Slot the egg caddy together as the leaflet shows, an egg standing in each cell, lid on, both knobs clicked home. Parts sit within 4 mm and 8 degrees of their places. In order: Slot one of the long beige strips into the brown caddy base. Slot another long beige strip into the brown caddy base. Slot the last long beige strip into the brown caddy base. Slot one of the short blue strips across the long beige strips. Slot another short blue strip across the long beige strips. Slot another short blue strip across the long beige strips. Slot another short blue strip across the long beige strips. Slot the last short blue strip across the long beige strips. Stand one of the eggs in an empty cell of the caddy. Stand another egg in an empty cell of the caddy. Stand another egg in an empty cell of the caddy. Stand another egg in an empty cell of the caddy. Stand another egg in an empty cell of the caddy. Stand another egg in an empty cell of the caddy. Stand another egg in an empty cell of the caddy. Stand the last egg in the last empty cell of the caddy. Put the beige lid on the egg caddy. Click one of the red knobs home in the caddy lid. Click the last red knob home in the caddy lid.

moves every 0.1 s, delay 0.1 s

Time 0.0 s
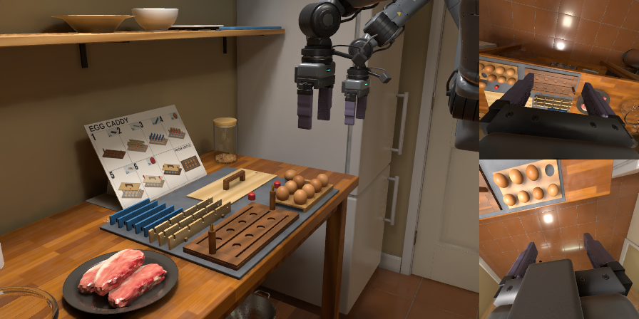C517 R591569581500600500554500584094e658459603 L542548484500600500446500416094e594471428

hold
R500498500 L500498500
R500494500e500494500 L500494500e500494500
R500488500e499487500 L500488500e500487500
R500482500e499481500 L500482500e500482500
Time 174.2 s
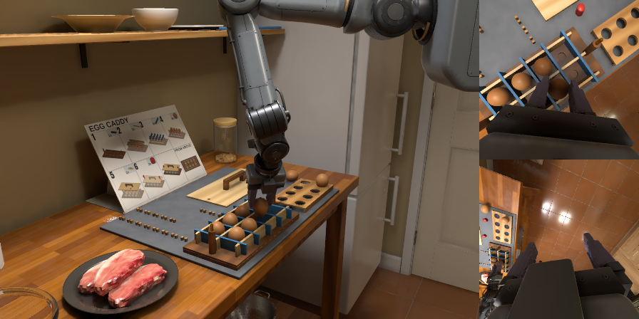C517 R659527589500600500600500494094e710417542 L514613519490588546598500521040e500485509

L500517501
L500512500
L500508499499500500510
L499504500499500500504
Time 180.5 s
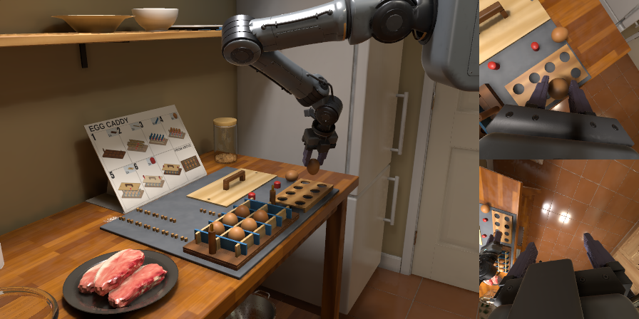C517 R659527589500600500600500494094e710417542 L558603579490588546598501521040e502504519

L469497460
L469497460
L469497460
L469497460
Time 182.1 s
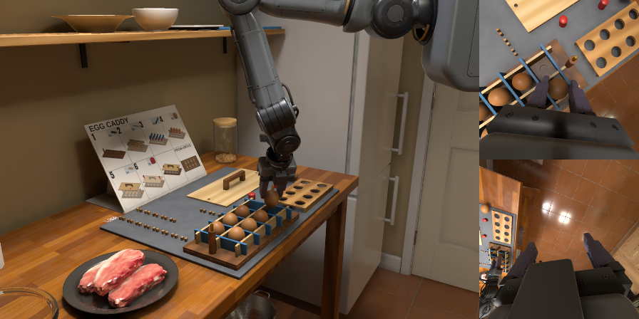C517 R659527589500600500600500494094e710417542 L522610532490588546598500521040e501479510

L500500500
L500502500
L500509500
L500517500499500499500
L499520500
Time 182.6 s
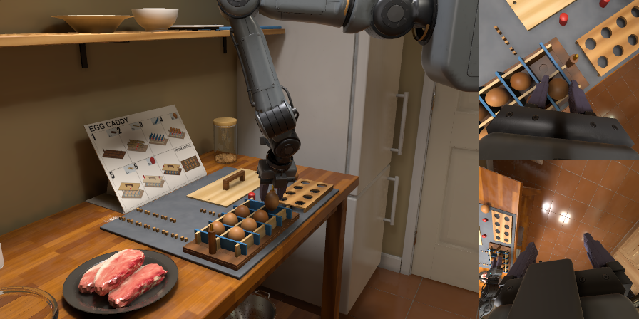C517 R659527589500600500600500494094e710417542 L522614532490588546598500521040e501483510

L500517500
L500512500
L500508501500500500510
L500504501500500500504
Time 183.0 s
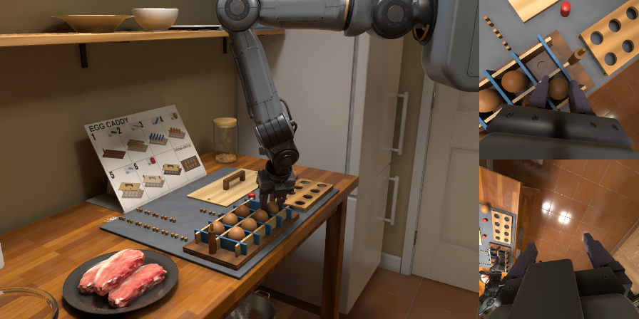C517 R659527589500600500600500494094e710417542 L522620532491589545598500521040e500489510

hold
hold
hold
hold
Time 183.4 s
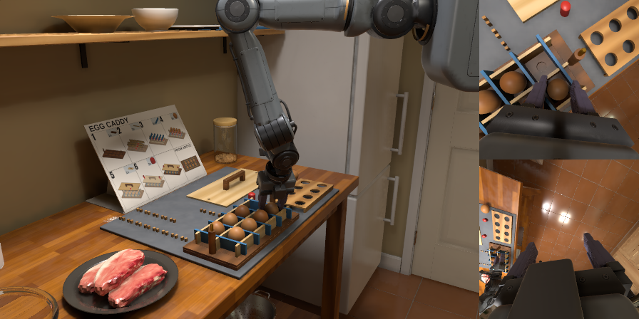C517 R659527589500600500600500494094e710417542 L522620532490589545598500521044e500489510

hold
hold
L500487499
L501473501500500500510
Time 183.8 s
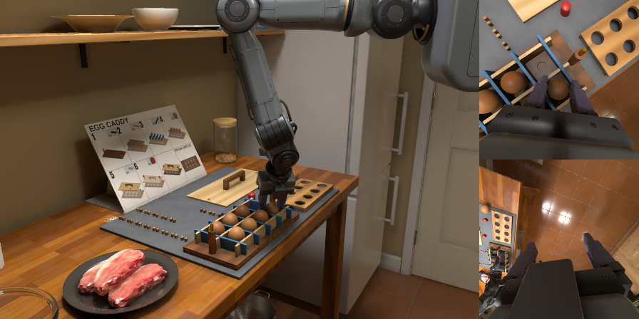C517 R659527589500600500600500494094e710417542 L522620532490589545598500521044e500489510

L502462509499502500500
L507461520498505500500
L511475534495510501500
L515493545492515502500
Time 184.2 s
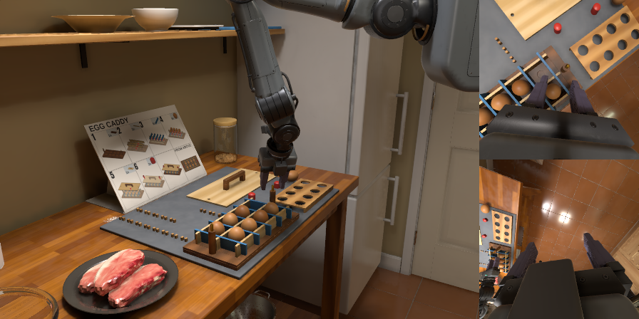C517 R659527589500600500600500494094e710417542 L524604538492590544599501516046e502473510

L516503550492517502500
L516507549491517502500
L516509549491517503500
L515508550491517503500
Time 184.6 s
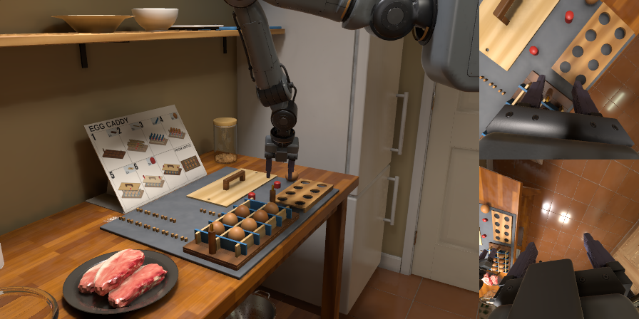C517 R659527589500600500600500494094e710417542 L531606560499594533599505490054e502472512

L515508549491517503500
L514508549491517503500
L515509549491517503500
L514509549491516503500e516570531
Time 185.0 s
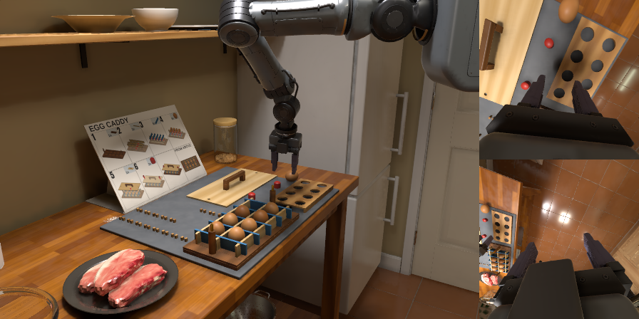C517 R659527589500600500600500494094e710417542 L538610585502598520592506461054e502501519

L515509548491516503500
L515508548491516503500
L513509542492515503500
L512508537493514502500e529518546
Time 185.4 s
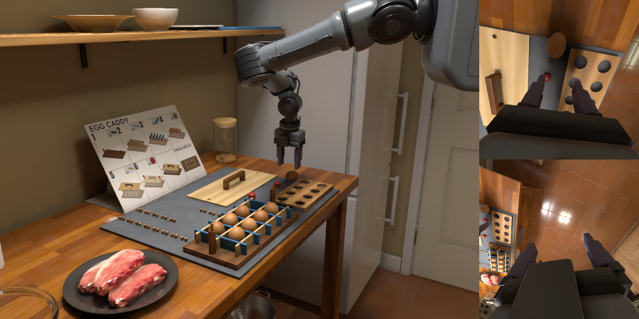C517 R659527589500600500600500494094e710417542 L544613603502600508582503442054e510520532

L509509530495511502500e525505541
L506509525497507502500e521502532
L504511515498504502500e515503520
L502511509
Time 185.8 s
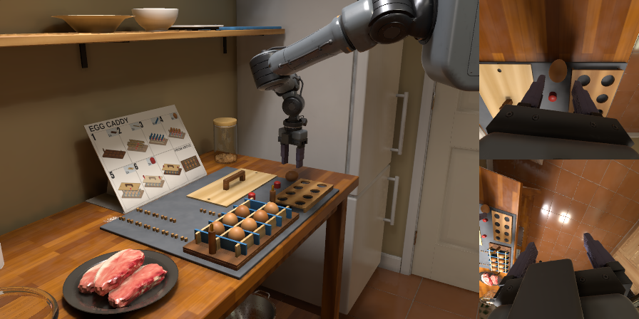C517 R659527589500600500600500494094e710417542 L548617616500600500572500431054e523526552

L500507504
L500502501500500500500
hold
hold
L500505500505500495500
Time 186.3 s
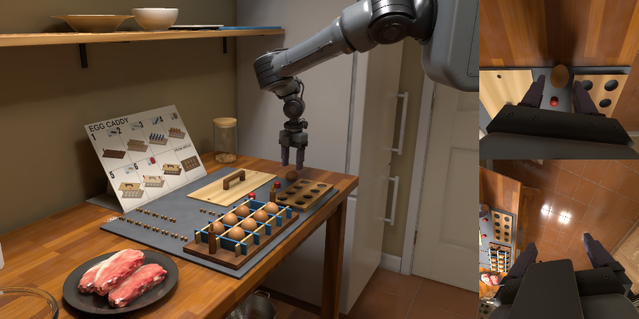C517 R659527589500600500600500494094e710417542 L548619617500600500572500430054e524527553

L500509499509500491500
L498510497511501489500
L500509500511501489500
L499509500511501489500
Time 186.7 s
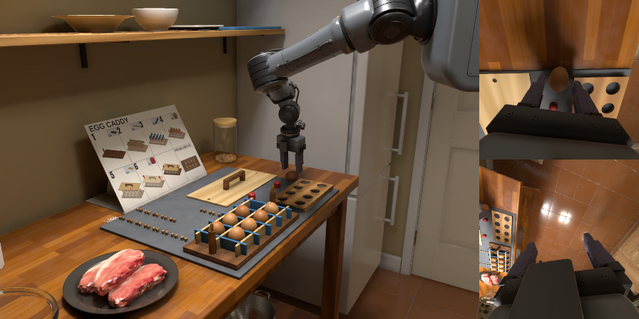C517 R659527589500600500600500494094e710417542 L548622617513598513571500430054e517526542

L500509500511501489482
L499507500507500493500
L500504500
hold
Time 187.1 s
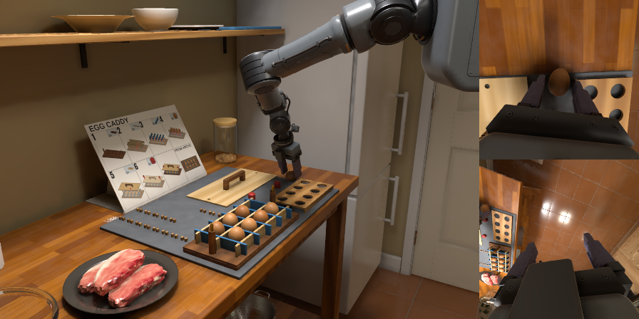C517 R659527589500600500600500494094e710417542 L548626617524594524571500429050e514526537

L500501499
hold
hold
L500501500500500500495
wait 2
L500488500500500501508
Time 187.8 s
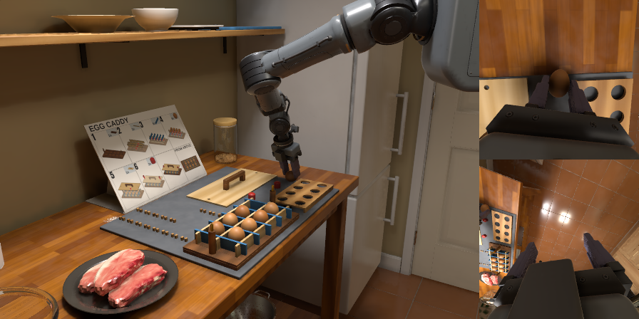C517 R659527589500600500600500494094e710417542 L548626617524594524571500429039e514526536

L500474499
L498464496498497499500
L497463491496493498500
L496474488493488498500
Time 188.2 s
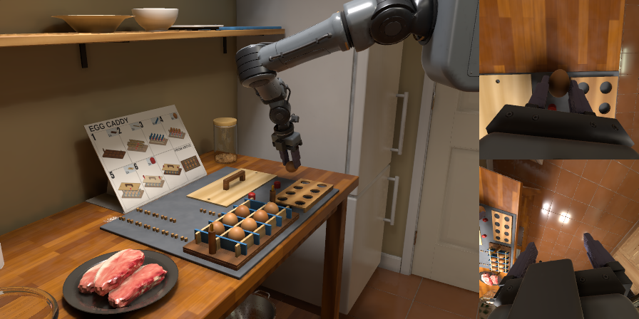C517 R659527589500600500600500494094e710417542 L547614616524594524573499432040e511521535

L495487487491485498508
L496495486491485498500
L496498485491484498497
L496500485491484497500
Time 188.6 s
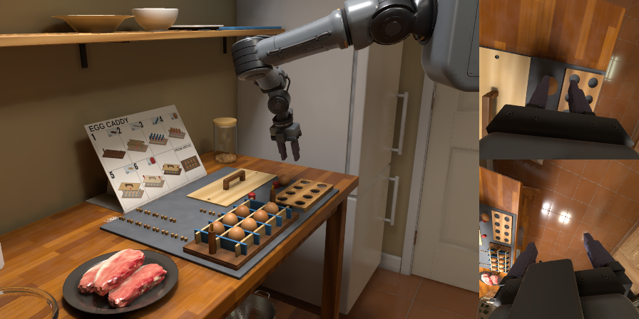C517 R659527589500600500600500494094e710417542 L545609609522596516588488453038e508516532

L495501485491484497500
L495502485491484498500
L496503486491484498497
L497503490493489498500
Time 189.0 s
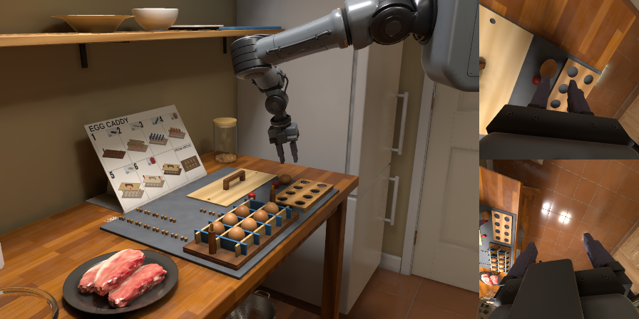C517 R659527589500600500600500494094e710417542 L543609603523597509595480475032e508515531

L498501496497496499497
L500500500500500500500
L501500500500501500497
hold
